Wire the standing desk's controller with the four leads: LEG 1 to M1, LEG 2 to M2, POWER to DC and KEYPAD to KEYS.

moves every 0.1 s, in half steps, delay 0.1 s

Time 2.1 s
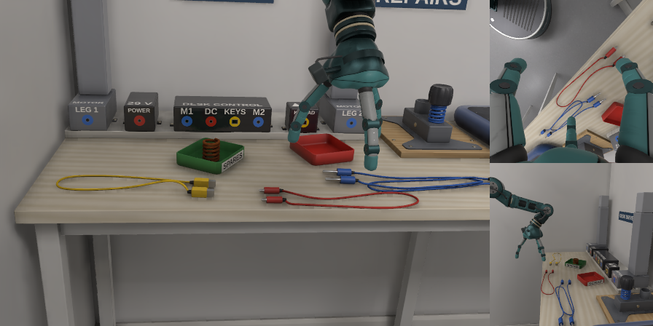C522 R544567439500600500476500597148t500416653i573542653m427542653e549484396

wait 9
R498500499
R488506497502500501500t500506500i495497500m505497500
R473514494504500501500t500512500i490494500m510494500
R450524485508500502500t500511500i490494500m510494500
R426534474512502503500t500509500i491495500m509495500
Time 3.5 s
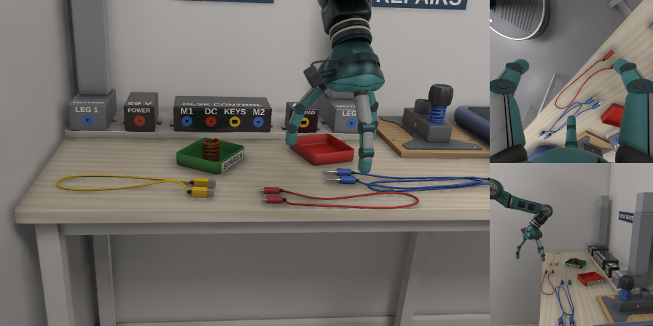C522 R539569438499600502476498597134t500425653i565538653m435538653e546488392

R406544458513502506500t500506500i491495500m509495500
R395546446514502508500t500505500i491495500m509495500
R396542430514502510500t500505500i491495500m509495500
R401536419513502512500t500507500i491495500m509495500
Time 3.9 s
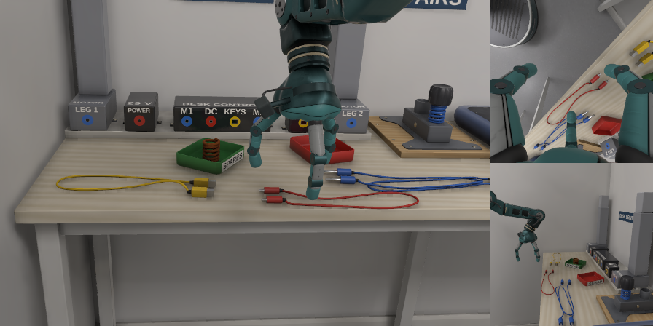C522 R518578428495599512478487597112t500433653i555532653m445532653e539501376

R411528407511502514500t500508500i491495500m510495500
R421522400508502515500t500508500i490494500m510494500
R432516392506500516500t500508499i490494499m510494499
R442508385501500517500t500508500i490494495m510494494
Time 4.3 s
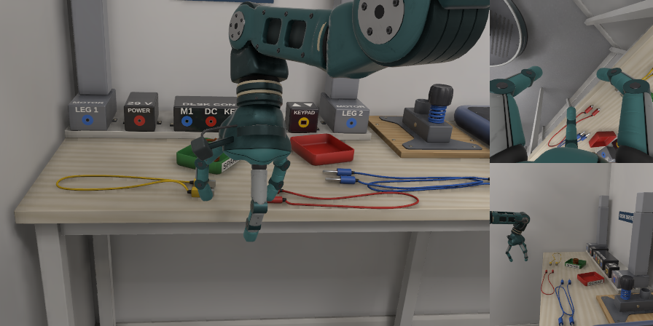C522 R499584407486597520481478596089t500442653i544525653m456525653e540513355

R455500378499500516500t500508500i490494490m510494490
R465494379499500516500t500509500i489494485m511494485
R478490391498500514500t500512494i490494489m510494489
R489488409495500511500t500512490i491495494m509495494
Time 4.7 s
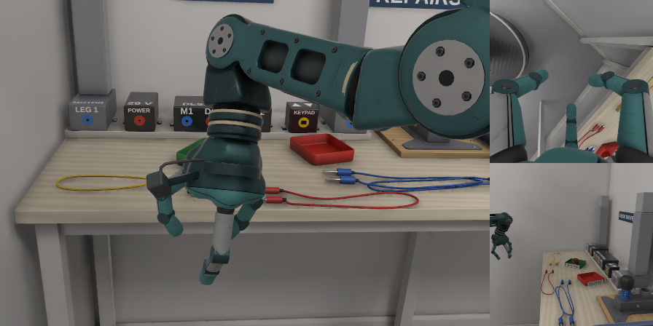C522 R490583381475595520484476596060t500453652i530517640m471517640e548520337

R495490438496500507500t500511487i492495498m508495498
R498494466496500505500t500511489m505497499
R498496485t500509493m503498499
Rt500507497
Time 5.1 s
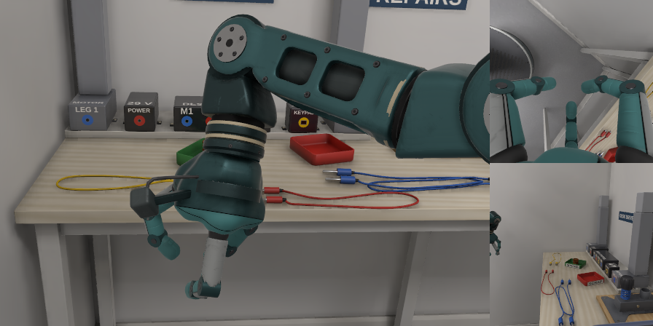C522 R489581368471594518485477596037t500469638i521512637m479512636e553521332

Rt500506499m501499500
Rt500505500
Rt500499500i492496496m508496496
Rt500502500i499500500m500500501
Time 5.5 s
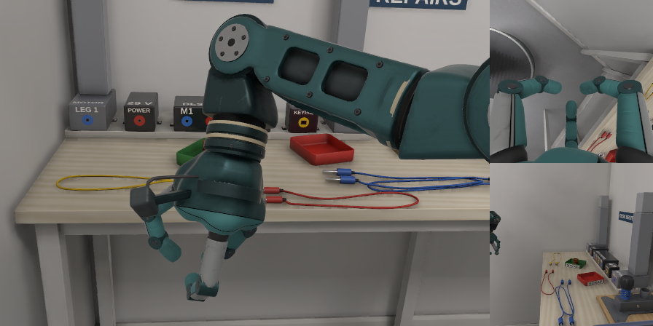C522 R489581368471594517485478596030t500476636i520512637m480511636e553521332

Rm499501501 B504500494
B512500483
Ri502501501 B521499470
B529499459
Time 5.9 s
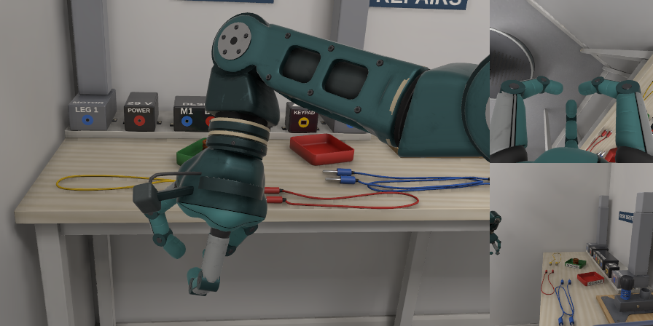C522 R490581373471594519488477597028t500477636i519511636m481511636e553521337

B536498450
B542498441
R503500503 B546497434
B550497429
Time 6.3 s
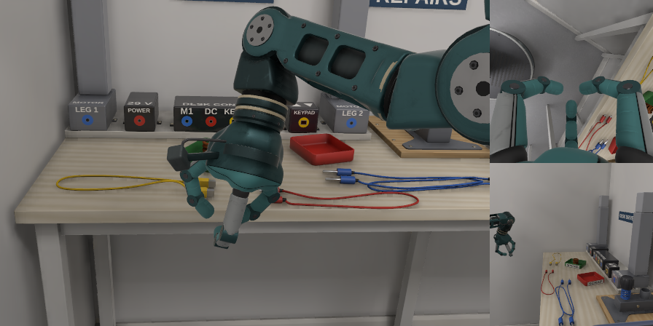C522 R499581402475594523504477597029t500477636i519511637m480511636e556521356

B552496426
B554496424
B553496425
B552496428
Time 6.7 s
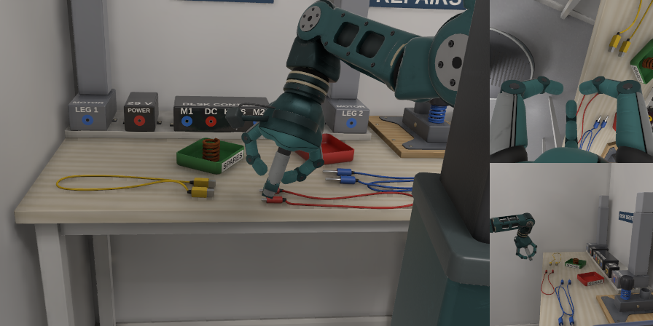C522 R520581437481594528526478594029t500477636i519511637m480511636e565521380

B549496432
B544497438
B538498447
B532498455
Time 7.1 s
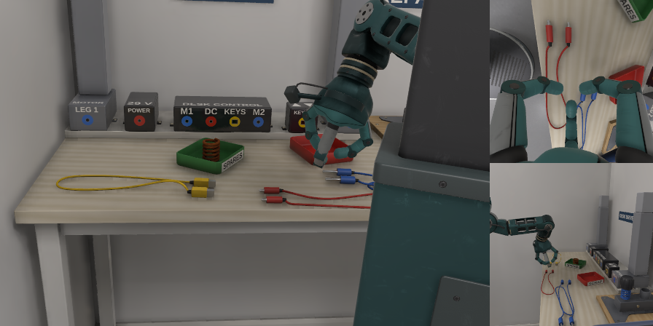C522 R545581465486594531545478586029t500477636i519511637m480511636e576521399

B525498465
R497500497 B517499477
B508499490
hold
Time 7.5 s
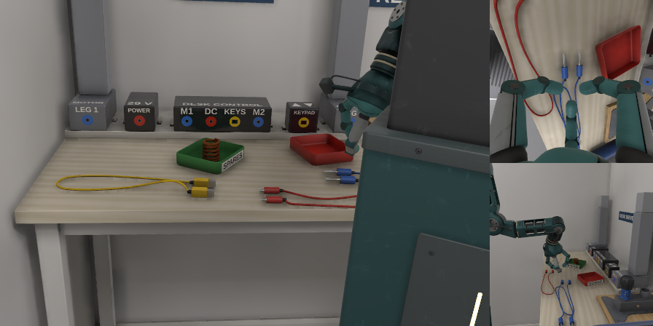C522 R558582476489594532553478582029t500477636i519511637m480511636e582521406

hold
R497498497
hold
hold
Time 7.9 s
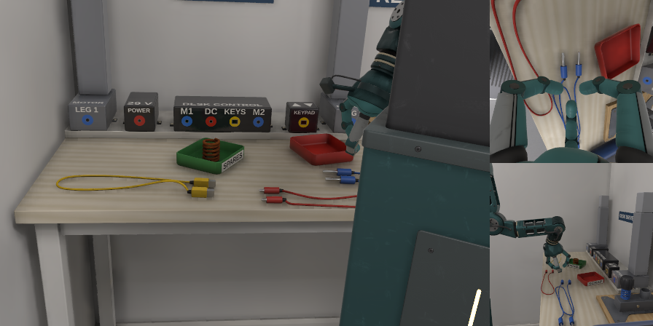C522 R558581475490594533553477582029t500477636i519511637m480511636e582521405

hold
hold
hold
R498502499498500499500 B500500500
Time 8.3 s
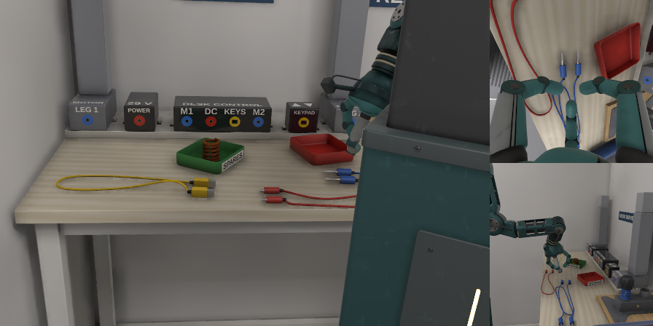C522 R558581475490594533553478582029t500477636i519511637m480511636e582521405

R499512502490500497500
R499526504481500494500
R498544508467498490500
R495556509460498486500
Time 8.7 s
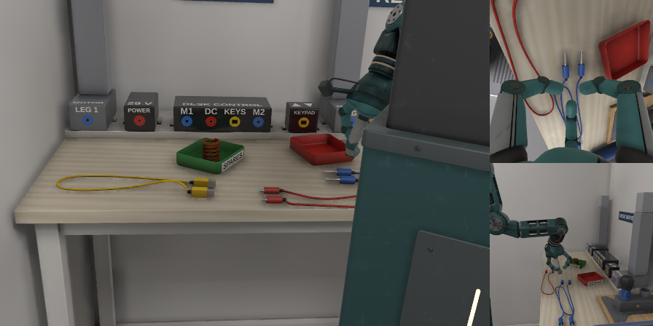C522 R558586475493597523553485584029t500477636i519511637m480511636e580519415

R495554509466498488500
R497548503477500493500
R499538498488500497500
R501530496
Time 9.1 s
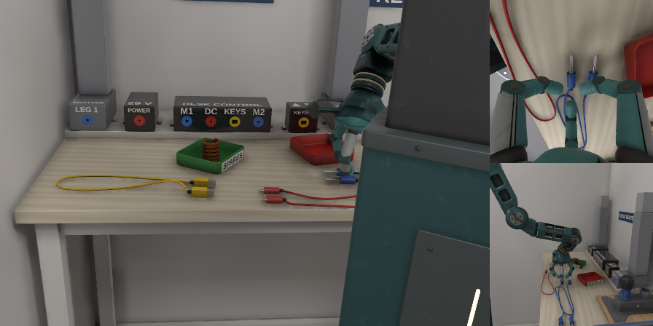C522 R557597476500600501551499586029t500477636i519511637m480511636e577513432

R501520490
R501512484
R499508481
R500512479
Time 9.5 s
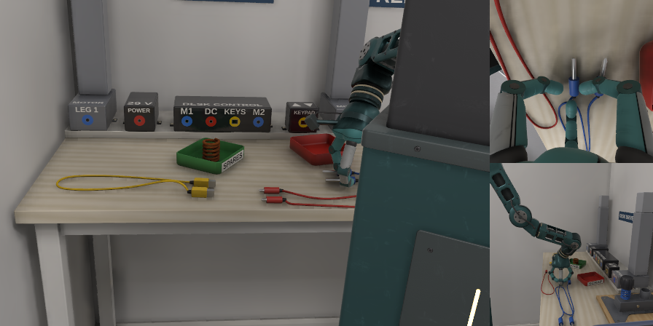C522 R558601474500600501551499586029t500477636i519511636m480511636e577514430

R499508481
R499500481
R501488488
R502478499
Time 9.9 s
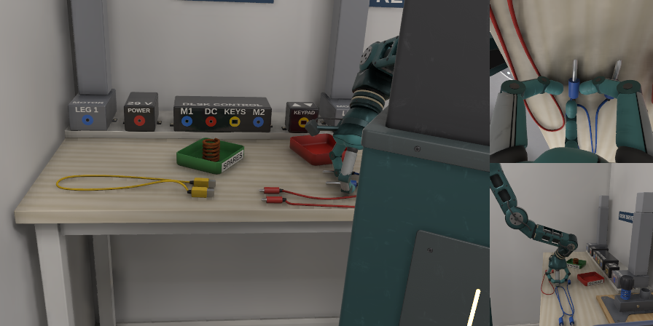C522 R557601470500600500551500586029t500477636i519511637m481511636e577516426

R505470506
R506470508
R505482506
hold
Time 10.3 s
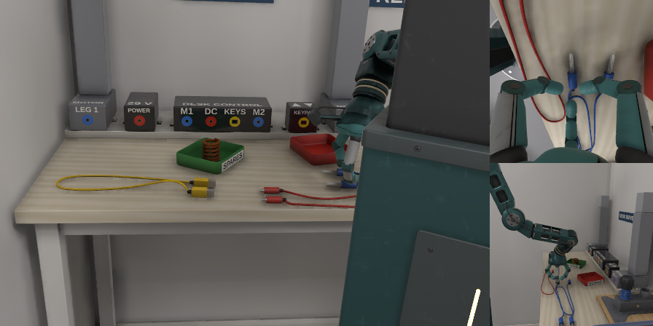C522 R558595471500600500551500586029t500477636i519511637m480511636e578516425

hold
R499512502500494500500
R499522502500488500500
R499528502500490500500
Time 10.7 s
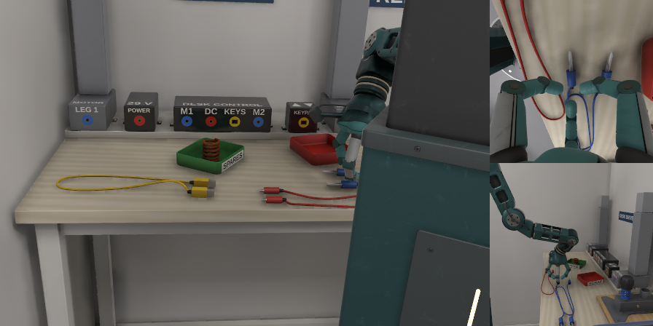C522 R559597471500600500548500587029t500477636i519511637m480511636e577515427

R499528502
R500522500
R500514500
R500508500
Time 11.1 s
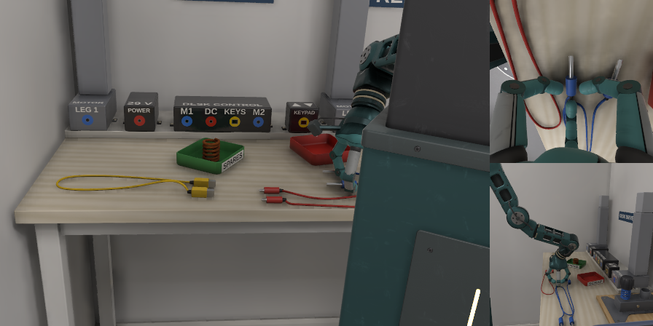C522 R558602472500600500546500589029t500477636i519511637m480511636e577514430

R498506499499500502500
R498504499
Rt500503500i497498500m501499502
Rt500505500i495497500m503498501
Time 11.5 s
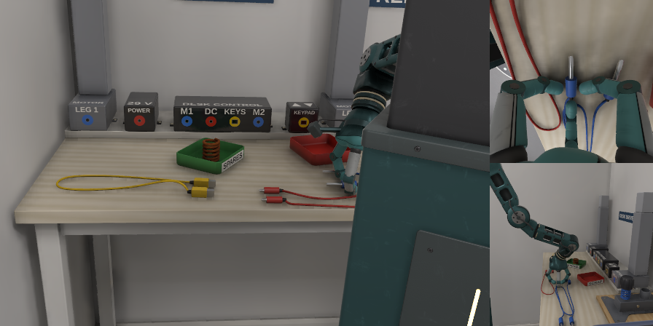C522 R559602472500600500546500589029t500477636i519511637m480511635e577514430

Rt500505500m500500501
Rt500504500i496497500m499501501
Rt500504500
Rt500501498i496498497m503498499
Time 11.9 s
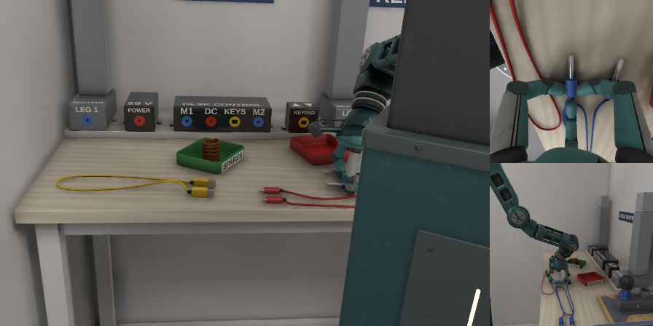C522 R559602472500600500546500589022t500483637i515509637m481511635e577514430

Rt500504496i492495494m508495497
Rt500507495i489494492m512493495
Rt500507496
hold
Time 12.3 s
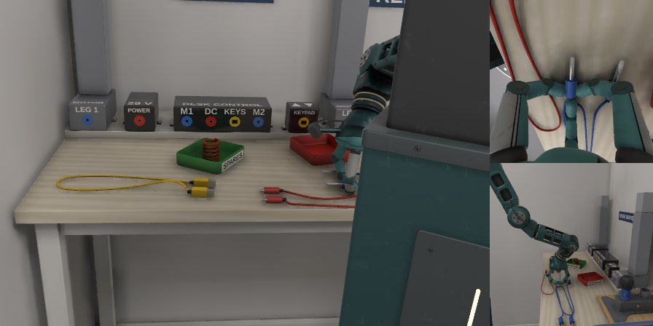C522 R558603472500600500546500589015t500483635i513507635m487508633e577514430

Ri490494494
Rt500507496
hold
R500498500
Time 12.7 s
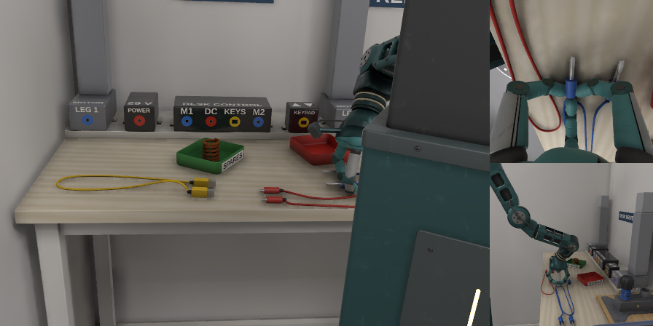C522 R558603472500600500546500589014t500483635i513507635m487507633e577514430

R500486500
R500472500
R501466498
R501470498
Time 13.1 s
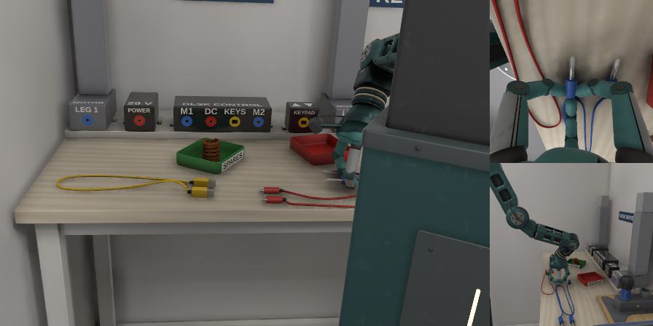C522 R558599472500600500546500589014t500483636i513507636m487507633e577515427

R500482500
hold
hold
hold
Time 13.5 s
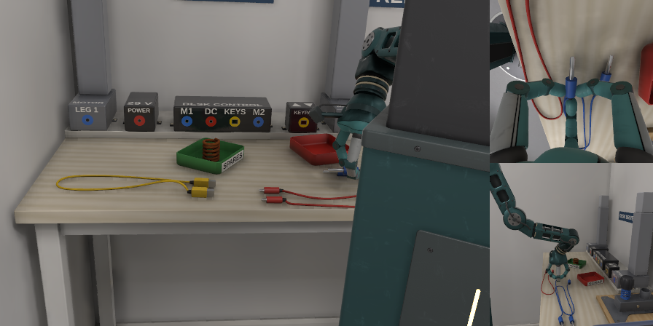C522 R558595472500600500546500589014t500483636i513507636m487507633e577516426

hold
R499488502502510499500
R498472506504524499500
R497452512504540501500
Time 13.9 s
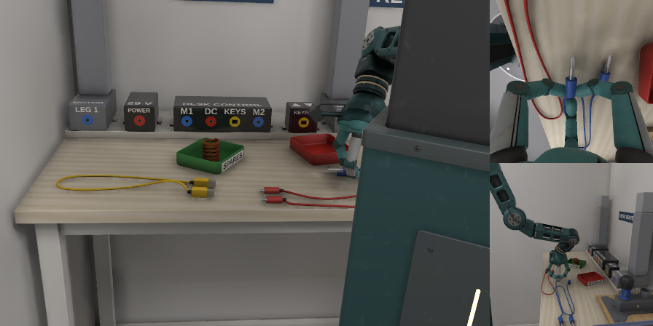C522 R558594472500600501551499586014t500483636i513507636m487507633e578516424

R495436517504552501500
R494418527502566501500
R492404535499576502500
R489398545499580502500
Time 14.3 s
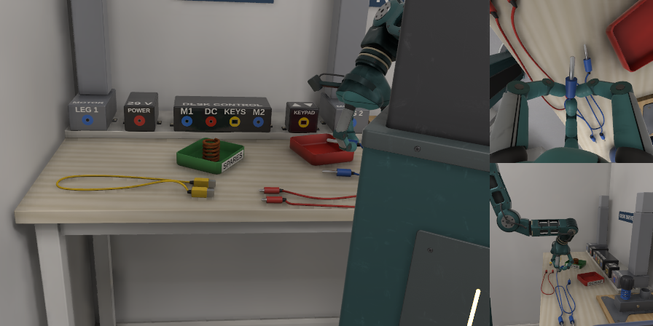C522 R557578477501600503582498557014t500483636i513507636m487507633e580518420

R487398552499582502500
R484402562499582504500
R482408570499582504500
R480416575498582501500
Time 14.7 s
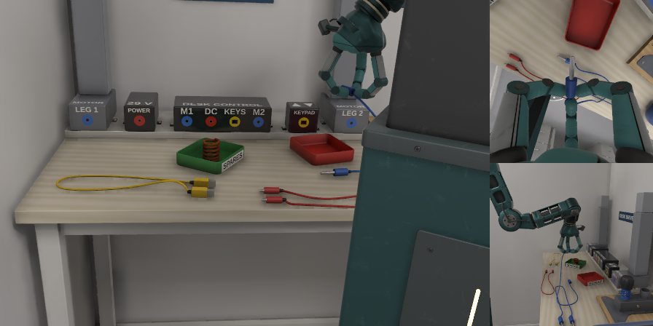C522 R554556489500600502600500499014t500483636i513507636m487507633e579516426

R478422583498582501500
R476430589498580501500
R476440589499576502500
R479454579499566502500
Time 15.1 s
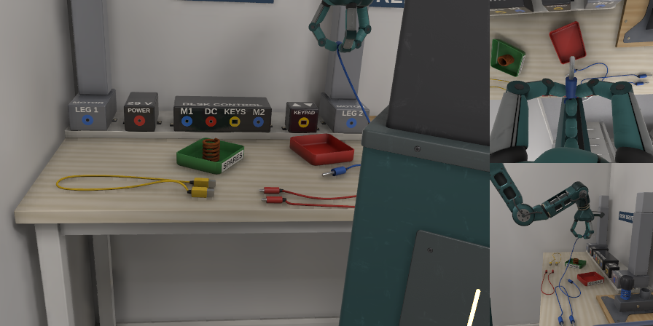C522 R549539508500600500581500441014t500483636i513507636m487507633e574508440

R483466566500552500500
R488478547498536499500
R492486529498524499500
R496494513500512500500
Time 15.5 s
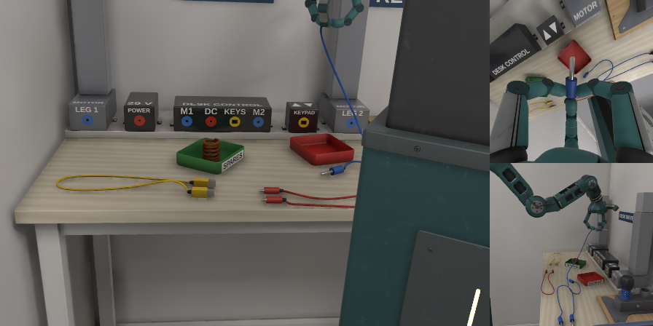C522 R545533521499600498555499417014t500483636i513507636m487507633e570501449

hold
hold
hold
hold
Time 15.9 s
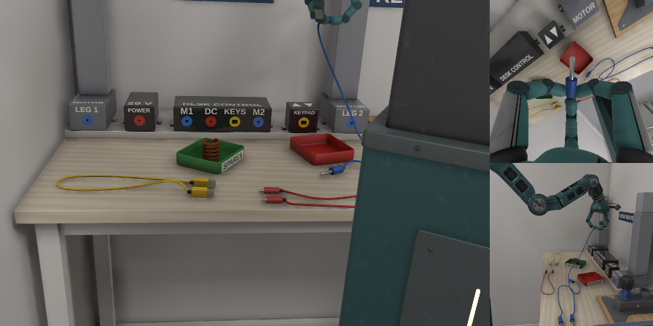C522 R545532522499600499553499415014t500483636i513507636m487507633e569501449

R500500500 B501500503
B505500512
B512500526
R499500502 B518501540
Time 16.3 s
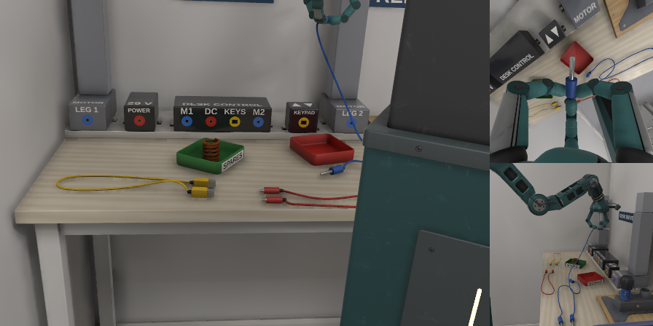C522 R542532522499600499555500416014t500483636i513507636m487507633e568501451

B522501551
R499502504 B526501560
R498502501 B530502567
B532502573
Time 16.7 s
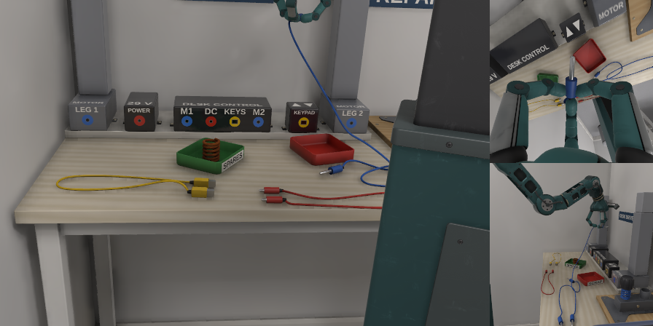C522 R524532525499600499567499426014t500483636i513507636m487507633e559501459

R498500499 B533502575
B534503575
B533503574
B530502567
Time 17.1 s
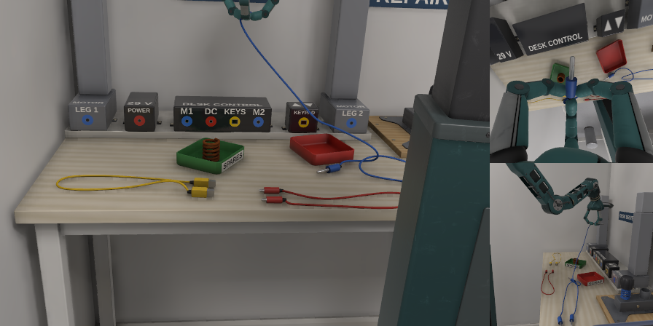C522 R496532523500600499583499443014t500483636i512507636m487507633e547501467

B527502559
B523502551
B518501540
B512501526
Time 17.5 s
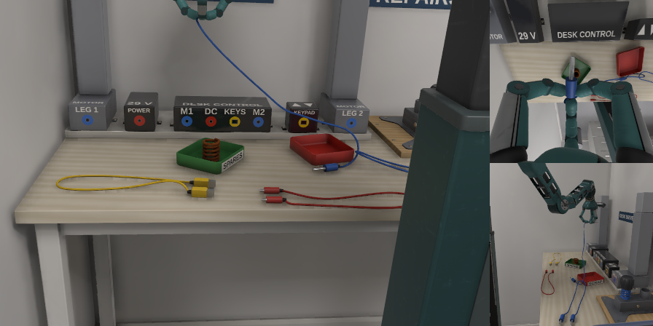C522 R476532518500600499591499459014t500483636i512507636m487507633e537501472

R502498499 B506501514
R504498501
hold
hold
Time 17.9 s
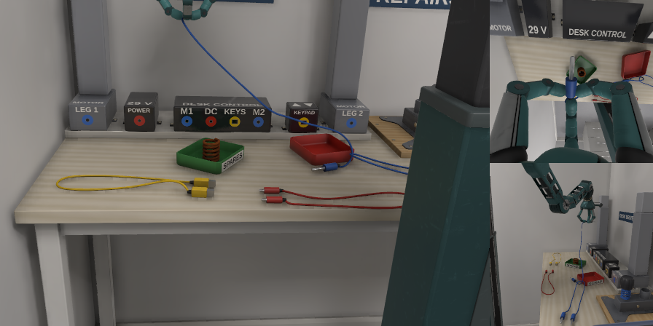C522 R473532517500600499593499462014t500483636i512507636m487507633e535501472

hold
hold
B500500500
hold
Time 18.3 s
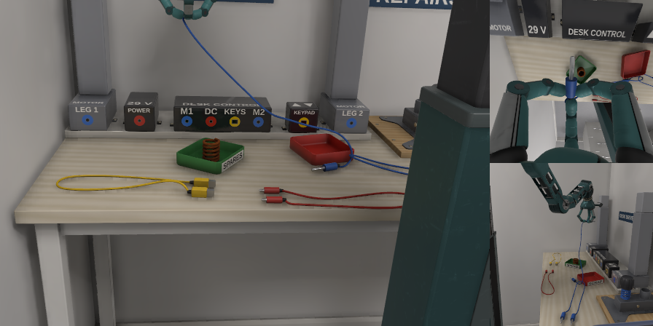C522 R473532517500600499593499462014t500483636i512507636m487507633e535501472

R501502498
R501510498e500512500
R500526500e500528500
R499542502e500540500
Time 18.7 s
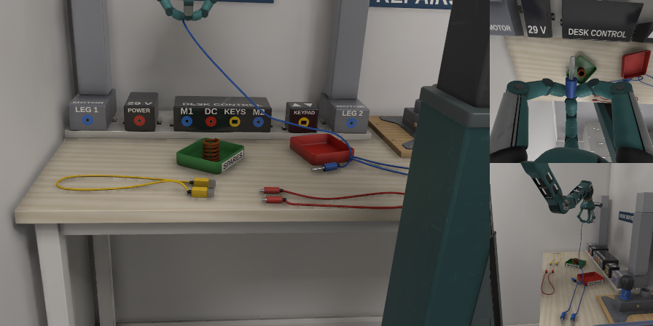C522 R473534517500600499593499462014t500483636i512507636m487507633e535504472

R499552502e502544499
R500550500e502544499
R501544498e501542498
R502538499e500540500
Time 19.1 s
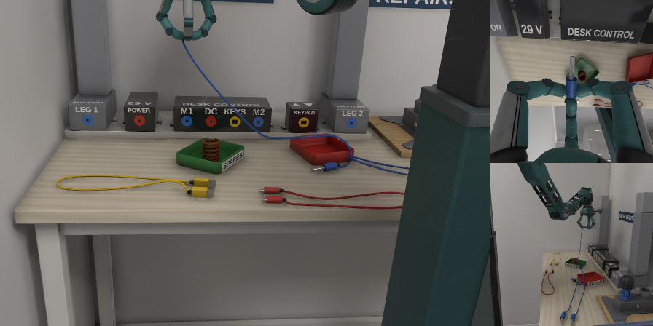C522 R473545517500600499593499462014t500483636i512507636m487507633e536514472

R502536501e500540500
R500534500e499540502
R500526500e497536503
R500512500
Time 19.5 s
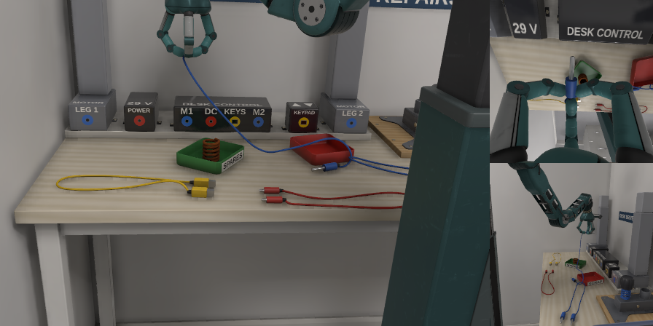C522 R473553517500600499593499462014t500483636i512507636m487507633e535522472

hold
hold
hold
hold
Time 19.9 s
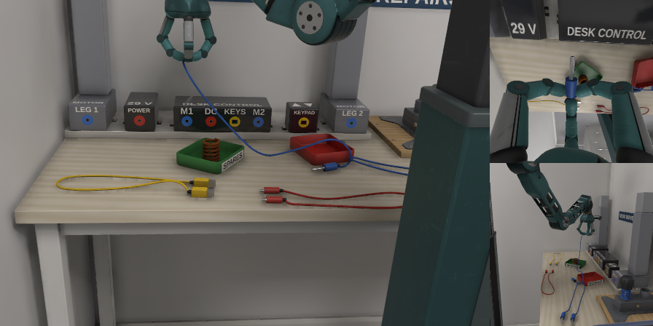C522 R473553517500600499593499462014t500483636i512507636m487507633e535522472

hold
R500518500
R498536499
R498558499
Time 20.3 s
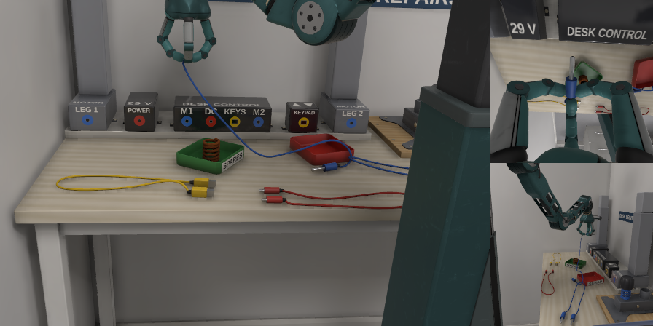C522 R473556517500600499593499462014t500483636i512507636m487507633e536523471

R499574498
R499580498
R499574498
R498556499
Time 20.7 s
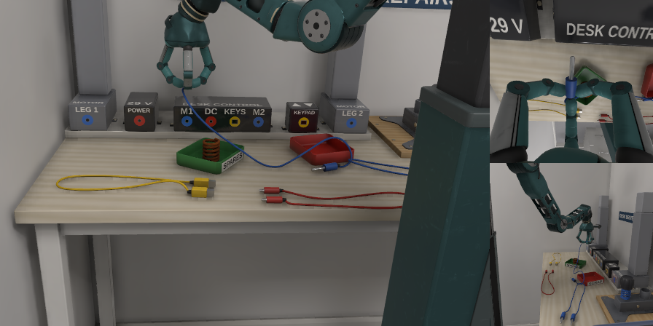C522 R472572516501600498593499462014t500483636i512507636m487507633e539526469

R498538499
R498518499
hold
hold
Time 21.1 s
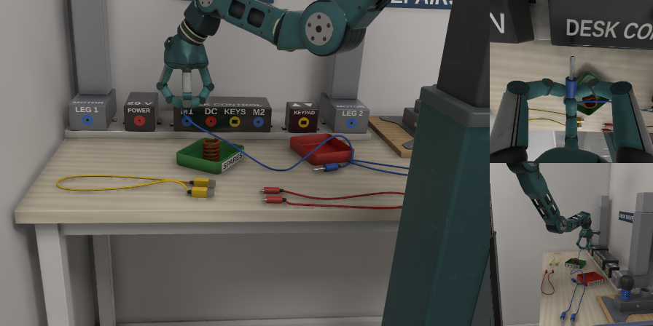C522 R472579516500600499593499462014t500483636i512507636m487507633e539526469

hold
R502518501
R502540501
R502554501
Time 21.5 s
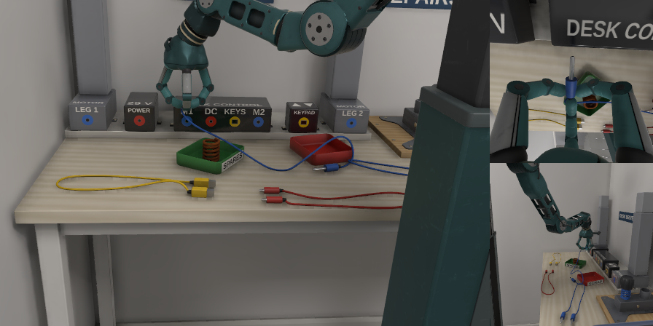C522 R472582516500600499593499462014t500483636i512507636m487507633e539527468

R500556500
R501544502
R501530504
R499514510
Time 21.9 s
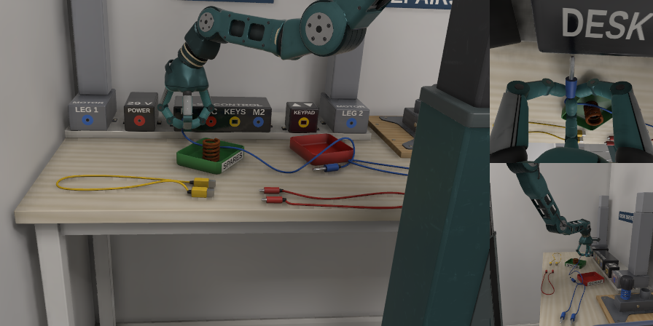C522 R472592517500600499593499462014t500483636i512507636m487507633e539526469

R500504515
R499500516
R498500514
R500500508
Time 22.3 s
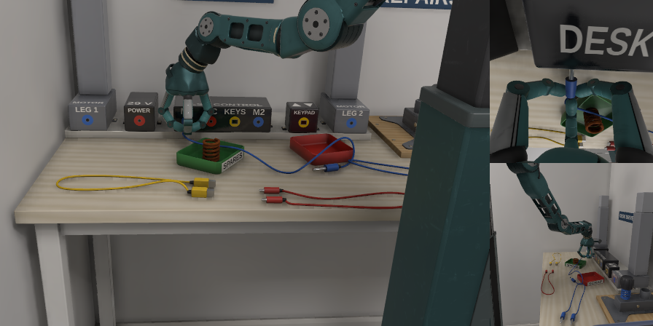C522 R472594520500600499593499462014t500483636i512507635m487507633e537524472

hold
hold
R499500502508500500500
R499500504514500502500
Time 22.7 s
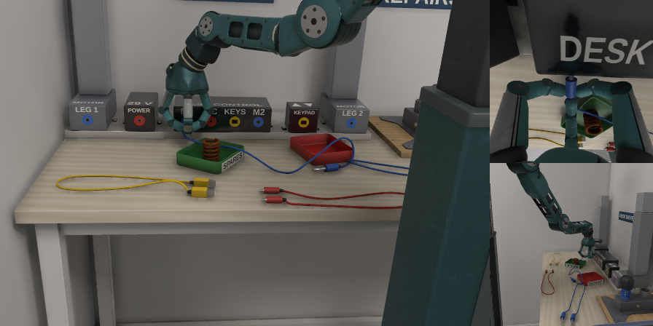C522 R472594520500600499593500462014t500483636i512507635m487507633e538525471

R499500504516500501500
R498500506516500501500
R500500506518500501500
R500498508518500503500
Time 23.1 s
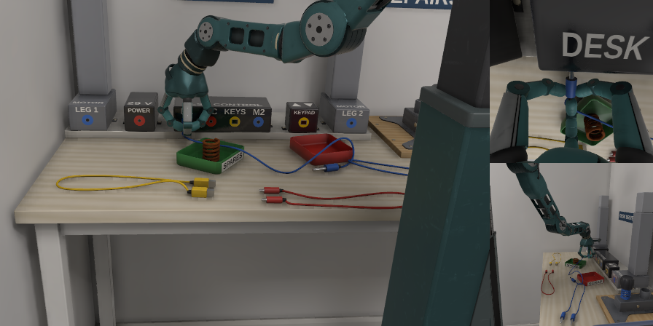C522 R472594521499599511593505462014t500483636i512507636m487507633e540528466

R500498508518500503500t500508495i489494493m506497497
R499498510516500501500
R499498510510500501500
hold
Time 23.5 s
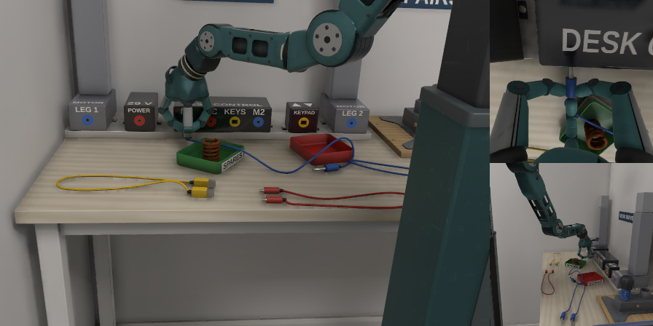C522 R472594521498597523593510464014t500483636i512507636m487507632e542530463

hold
R499496512t500514491i483490486m512493492
R497496516t500520486i476486477m519489485
R498496520t500520485i475486476m520488484
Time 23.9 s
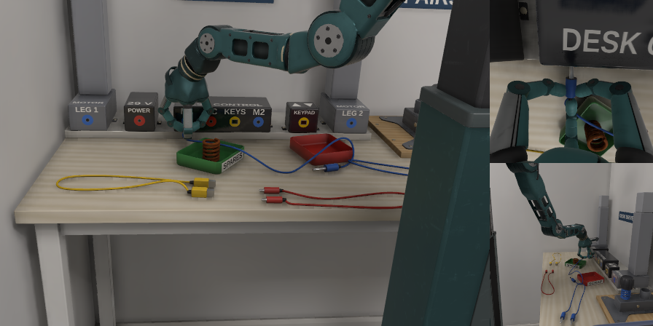C522 R472594522498597523593510464012t500484636i512507636m488507632e542530463

R497494524t500520485i475486476
R496494528
R497496524
R497494524
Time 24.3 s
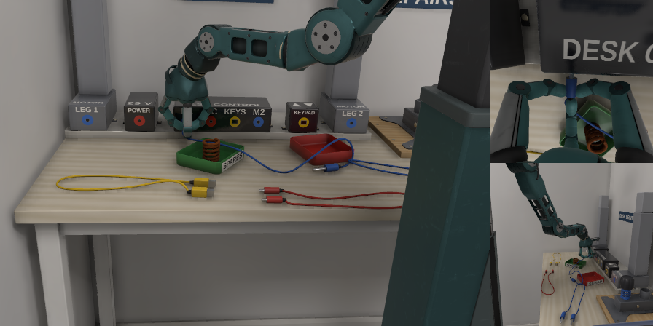C522 R472594523498597523592510463012t500485636i512507636m489506631e541529465

R496494528
R497494532
R496494536
R494492540504500501500
